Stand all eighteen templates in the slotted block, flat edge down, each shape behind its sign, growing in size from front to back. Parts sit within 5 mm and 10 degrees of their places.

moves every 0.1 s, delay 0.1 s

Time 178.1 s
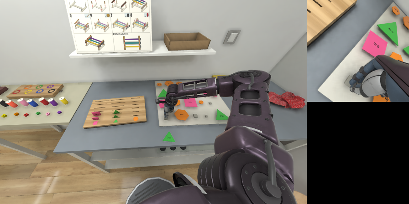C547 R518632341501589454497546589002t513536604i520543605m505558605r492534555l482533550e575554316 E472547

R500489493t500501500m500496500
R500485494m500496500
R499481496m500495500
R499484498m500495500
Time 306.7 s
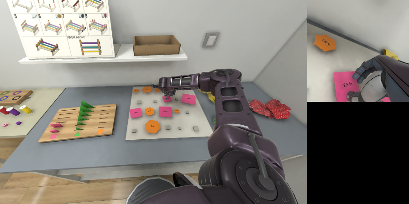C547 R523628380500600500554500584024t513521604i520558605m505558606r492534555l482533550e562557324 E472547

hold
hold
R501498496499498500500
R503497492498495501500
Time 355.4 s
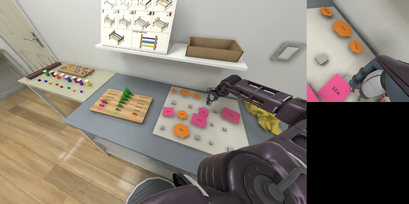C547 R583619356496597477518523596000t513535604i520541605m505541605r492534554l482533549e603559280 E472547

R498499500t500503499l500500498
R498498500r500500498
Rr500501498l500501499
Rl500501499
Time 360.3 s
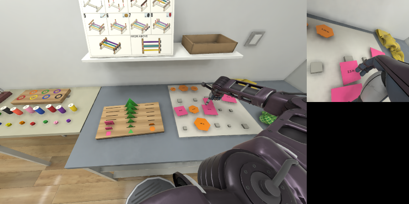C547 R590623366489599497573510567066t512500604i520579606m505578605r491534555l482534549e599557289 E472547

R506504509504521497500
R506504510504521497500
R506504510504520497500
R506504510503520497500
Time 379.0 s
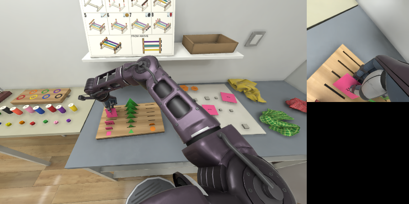C547 R434620343509595470493531595001t513534604i520546605m505547605r492535551l482534546e495545320 E472547

R494504499501497501500
hold
R500499499501500500500
hold
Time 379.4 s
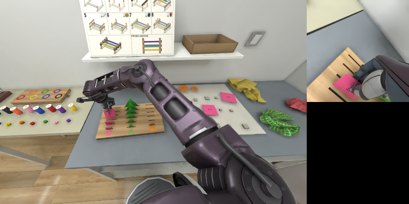C547 R431621343510595471489530595001t513534604i520546605m505547605r492535551l482534546e492548319 E472547

hold
R500501499495500499500
R501502500491501497500
R501503499488502496500
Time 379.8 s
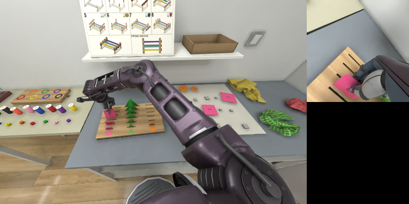C547 R431621343511594468489534594001t513534604i520546605m505547605r492535551l482534546e492548319 E472547

R500502499489502497500
R500502498493501498500
R500502499
R500503499
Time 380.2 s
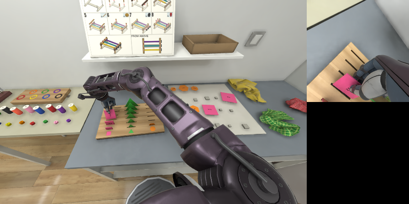C547 R432622342514589456493545589001t513534604i520546605m505547605r492535551l482534546e489553317 E472547

R500503499502500500500
R499500495508500501500
R499498491514500501500
R499497488518500502500
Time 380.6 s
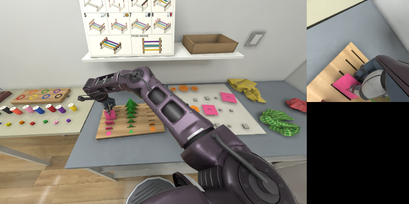C547 R432623342513592462492539592000t513534604i520546605m505547605r492535551l482534546e489553317 E472547

R500498488519500502500
R501499488519500503500e501487499
R502501488518500504500e502496501
R503502488518501506500
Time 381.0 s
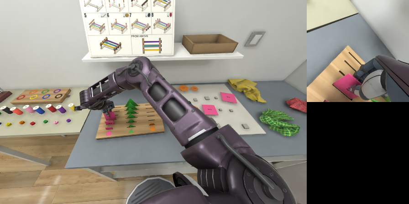C547 R432623339510599487491514599000t513534604i520546605m505547605r492535551l482534546e490545317 E472547

R504504489517501507500
R504504493511501507500
R503504496504500505500
R502503499
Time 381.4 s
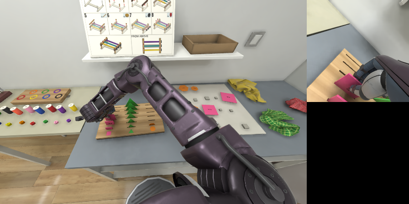C547 R433625336501600505492495600000t513534604i520547605m505547605r492535551l482534546e490544317 E472547

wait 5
R500499499
hold
hold
Rt500501500i500499500m500499500
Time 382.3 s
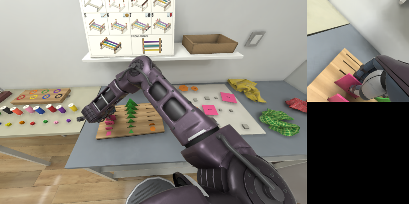C547 R433625336500600505492495600000t513534604i520547605m505547605r492535551l482534546e491545318 E472547

R501499499t500499500i500499500m500499500
Rt500498500i500502500m500502500
Rt500496500i500504500m500505500
hold
Rt500496500i500503500m500502500r500500502l500500501
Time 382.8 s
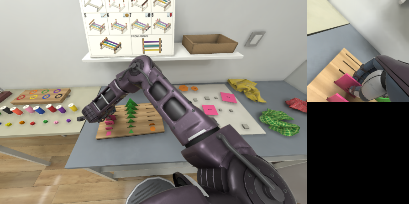C547 R433625336500600505492495600006t513531604i520549605m505550605r492535551l482534546e491544318 E472547

Rt500497500i500502500
Rr500500503l500500502
Rm500501500
R499499498t500499500
R499497498r500500501l500500501
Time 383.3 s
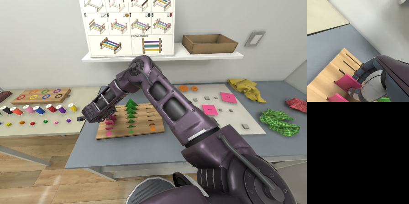C547 R433625336500600505492495600011t512528604i520552605m505552605r492535554l482534548e491544318 E472547

R500496499l500500501
R500495499r500499501
R500495499r500499501l500499502
R500494499
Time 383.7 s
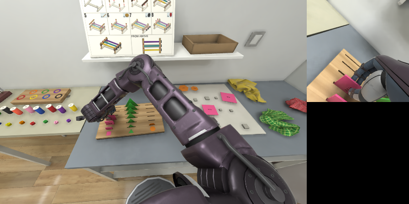C547 R433624336500600505492495600012t512527604i520552605m505552605r492534555l482534549e491544318 E472547

R500494499
R502493499t500487500i500513500m500512500
R506491500t500475500i500524500m500522500
R514488501t500469500i500529500m500528501
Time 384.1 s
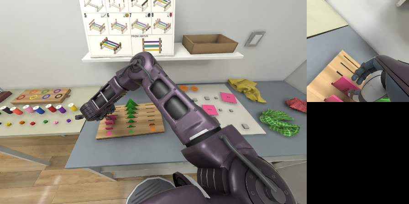C547 R434621336500600505492495600024t512521604i520558605m506558605r492534555l482533550e492542318 E472547

R525486503500499500500m500522500
R537486506500498500500i500512500
R547489507500498500500
R554492508499498500500
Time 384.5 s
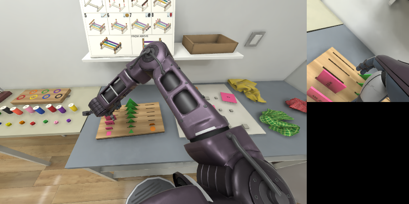C547 R445617338500600505490495599077t512494604i520585606m506584605r492534555l482533550e501536321 E472547

R556494508499498500500
R556497508499498500500e553489507
R556501508500498500500e558499506
R555504507500498499500e564510505
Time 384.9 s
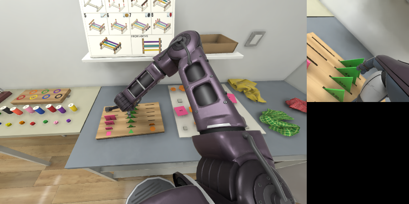C547 R467615342499600504487496599078t512494604i520585606m506584605r492534555l482533550e521531326 E472547

R555507508500498499500e572523502
R556508508499497500500e575529494
R556509508e578535486
R555508508500498500500e573533478
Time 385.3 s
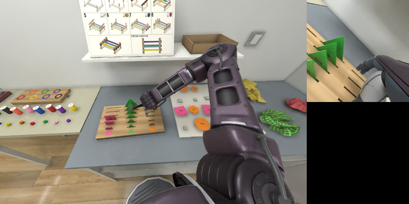C547 R489617345499600503483496599078t512494604i520585606m506584605r492534555l482533550e548538326 E472547

R556509508500498499500e570533470
R555509508500498499500e563530464
R556509509500498500500e558525459
R556509509500498500500
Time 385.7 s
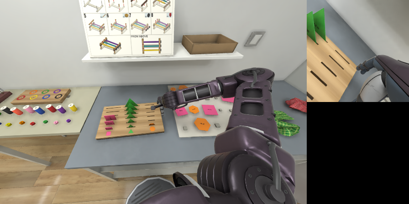C547 R511621349499600503481497598078t512494604i520585606m506584605r492534555l482533550e576551315 E472547

R556509509500498500500
R552509508500498500500
R547509507500498500500
R538509506500498499500
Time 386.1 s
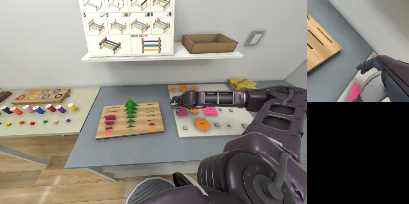C547 R533625353499600503477497597078t512494604i520585606m506584605r492534555l482533550e592557299 E472547

R527507504
R515505503
R506502501500500500500
hold
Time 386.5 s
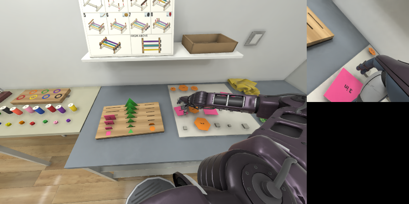C547 R543627354499600503476497597078t512494604i520585606m506584605r492534555l482533550e597558291 E472547

hold
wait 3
R498500500
hold
R498500500
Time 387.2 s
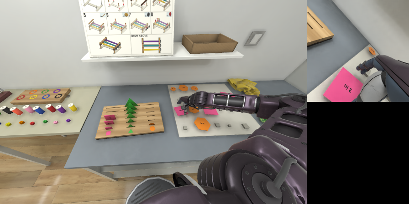C547 R543627354499600503476497597078t512494604i520585606m506584605r492534555l482533550e598558291 E472547

hold
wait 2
R499505499
R499510499
R499513500499499500500
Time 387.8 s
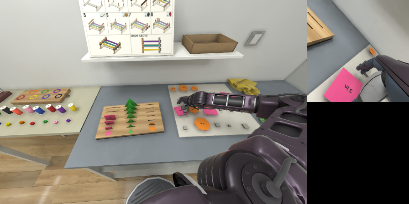C547 R543628354499600503476497597078t512494604i520585606m506584605r492534555l482533550e597558292 E472547

R499513500
R499509500
R500506499
hold
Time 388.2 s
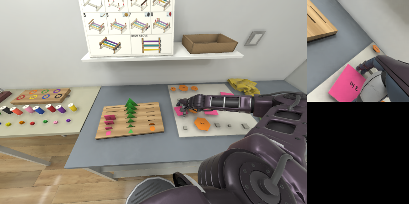C547 R543633354499600502475498597078t512494604i520585606m506584605r492534555l482533550e596558294 E472547

hold
hold
Rt500506500i500498500m500495500
hold
Rt500505500i500498499m500495500
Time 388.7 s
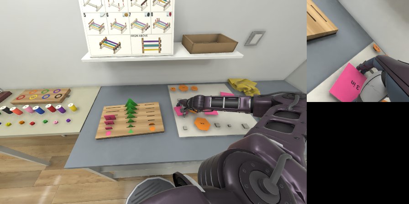C547 R543634354499600502475498597076t512495604i520584606m506584605r492534555l482533550e596558294 E472547

Rt500501500i500497499m500499500
Ri500496499
Ri500495500
Rt500504500i500498500m500499500
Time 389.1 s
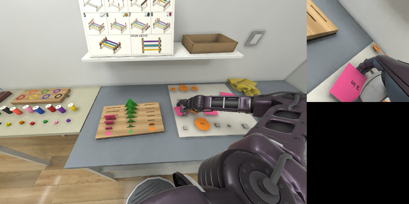C547 R543634354499600502475498597070t512498604i520580605m506581605r492534555l482533550e596558294 E472547

Rt500510501i500497501m500497500r500500499l501500499
Rt501511501m500496500r500500497l501500498
Ri499494501m500495500
Rl501500498
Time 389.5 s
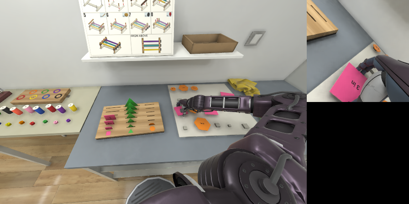C547 R543634354499600502475498597068t512500604i520580605m506581605r492534554l482533550e596558294 E472547

Rr500500498l500500498
Rt500509501r500500498l500500498
hold
Rr499500498l500500498
R499499500
R499498500500500499500
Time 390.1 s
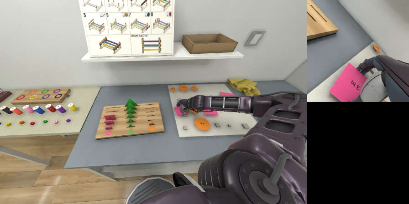C547 R543634354499600502475498597068t513499605i520580605m506580605r492534550l482533546e596558294 E472547

R499495500
R499490500r500501499l500501499
R499485500
R499482499
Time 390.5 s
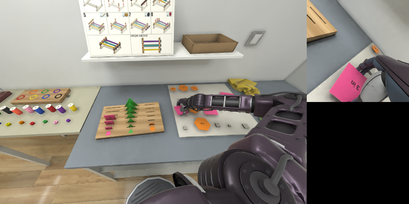C547 R543631355500600502475498597068t513499605i520580605m506580605r491534549l482533545e596558294 E472547

R499481499
R499487499
hold
Rr500501499l500501499
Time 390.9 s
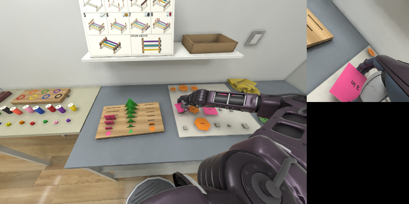C547 R543625354500600502475498597068t513499605i520580605m506580605r492534549l482534544e598558291 E472547

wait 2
R497499499500503500500
R495498499500506500500
R491498500499511499500
R489498500498514499500
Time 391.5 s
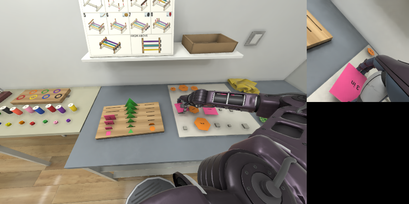C547 R542625354500600502479498598068t513499605i520580605m506580605r492535548l481535544e597558292 E472547

R486498500498517500500
R485498499498519500500
R484498498498520500500
R484497499498520500500
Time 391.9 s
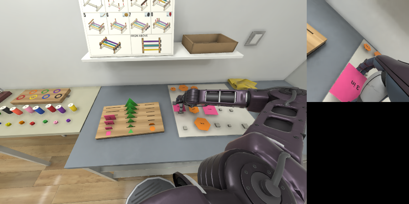C547 R537624354500600499501501600068t513499605i520580605m506580605r492535548l481535544e592557299 E472547

R484497499497520500500
R485497499497520500500t499509500i500495500
R484498498497520500500
R484499498498519501500
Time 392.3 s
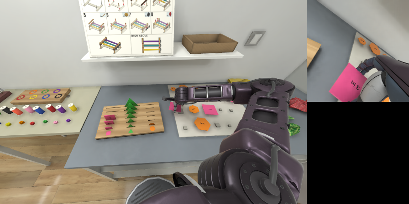C547 R531623354499600495529505596068t512499604i520580605m506580605r492535548l481535544e584555308 E472547

R484499498498519501500
R485499499498520501500e469471522
R486498500498520501500e465470521
R485500499498520501500e468477517
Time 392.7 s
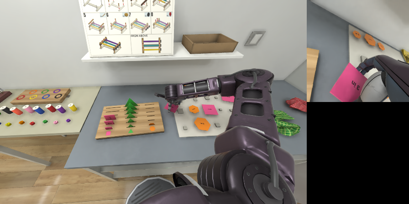C547 R525624353496600493553508584068t511499604i520579605m506580605r492535548l481535544e574551317 E472547

R486503498499520501500e470486514
R486503498499520501500t501510501i500495501e469490513
R485503498500520500500e469492512
R484504498500520500500e468496511
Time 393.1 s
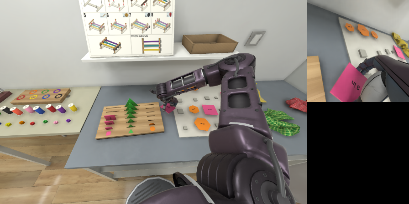C547 R520624353492599493574511566068t511499604i520580605m506580605r492535548l481535544e561544323 E472547

R484504498500520500500e470497509
R485504498500520500500e471499508
R485504498500520500500e474498506
R485504498500520500500e474499505
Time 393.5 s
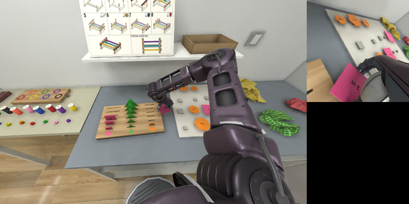C547 R514626353490599495590511543068t512499604i520580605m506580605r492535548l481535544e549542327 E472547

R486505497500518500500t502509501m499495500e477502504
R488506497500515500500e481503503
R491506498500511500500e485502502
R494505499500508500500e490501501
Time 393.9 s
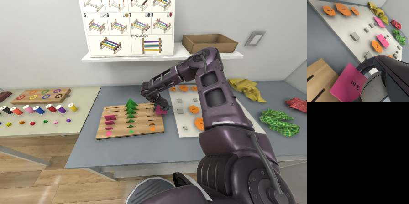C547 R508628352489599498597511519068t513499604i520580605m505580605r492535548l481535544e539542328 E472547

Re494502501
hold
hold
hold
Rt499510501m500496500
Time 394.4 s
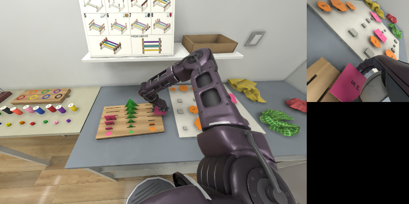C547 R507630352489599498599511512068t513499604i520580605m505580605r492535548l481535544e536543329 E472547

hold
R500499498
hold
hold
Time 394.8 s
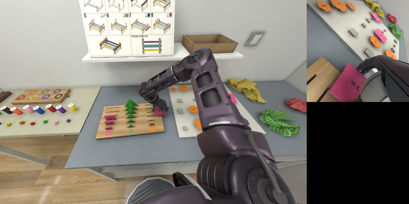C547 R507630352489599498599511513068t512499604i520580605m505580605r492535548l481535544e536543329 E472547

R500499499500501500500
hold
hold
R499503499
R499506499
